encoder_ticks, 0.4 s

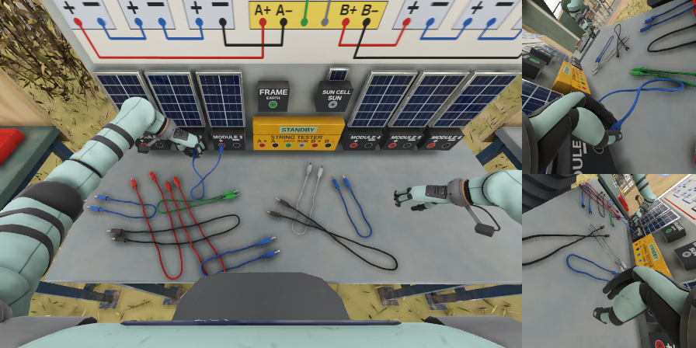R joints -9 70 -6 103 115 -64 -51, 345 -410 88, 13 -6 -99, 43 90 0, 26, tips 13 20 105, 18 59 105, 3 58 106. L joints 45 38 -33 61 113 -87 -55, 536 220 81, 12 0 -99, 0 100 0, 8, tips 12 -26 104, 16 -47 105, 3 -47 105. Torso joints 390. Base. Head 0 54. Camera 73 -1 631, 57 0 -82, 0 -100 0
1950,2849,1981,3220,3361,1325,1468,26,13,20,105,18,59,105,3,58,106,2559,2476,1669,2747,3337,1055,1419,8,12,-26,104,16,-47,105,3,-47,105,390,0,0,2048,2047,2664

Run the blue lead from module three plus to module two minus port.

1950,2849,1981,3219,3361,1325,1468,26,13,20,105,18,59,105,3,58,106,2573,2462,1668,2720,3342,1042,1393,0,13,-45,97,16,-35,100,4,-41,103,390,0,0,2048,2047,2663
